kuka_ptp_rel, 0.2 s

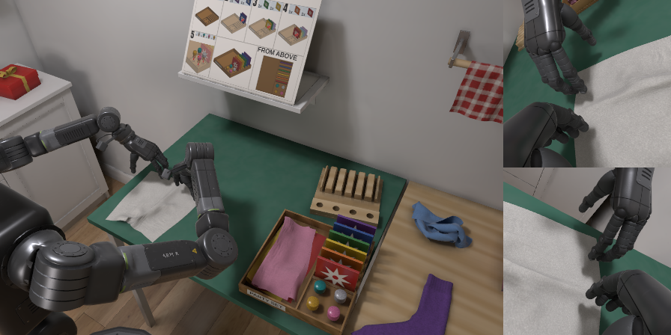R joints 59 23 -53 82 70 -73 -27, 530 -51 48, -2 -5 -100, 34 94 -6, 90, tips 15 -5 124, 21 100 125, 4 99 125, -13 99 121, -28 99 105. L joints 60 34 -56 84 78 -70 -32, 530 118 49, -2 5 -100, -34 94 5, 91, tips 15 6 124, 21 -99 126, 4 -100 125, -12 -100 122, -28 -100 105. Torso joints 262. Base. Camera -122 -721 956, 63 40 -67, 52 -86 -3

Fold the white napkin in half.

R: PTP_REL {A1 0.77, A2 -1.49, A3 0.10, A4 -4.35, A5 0.46, A6 0.64, A7 -2.81}
R: GRIP(90.0)
L: PTP_REL {A1 0.64, A2 -1.87, A3 -0.01, A4 -4.26, A5 0.25, A6 0.27, A7 -2.57}
